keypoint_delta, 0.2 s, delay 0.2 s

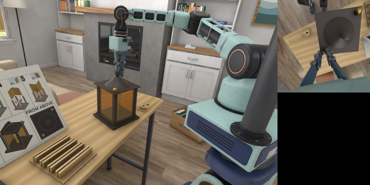R -79 269 858, 1 100 1, -60 1 -80, 18. Base. Camera 1277, 3 39 92, 100 -8 0

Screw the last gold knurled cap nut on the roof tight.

R500500499509500476490500524 B500500500
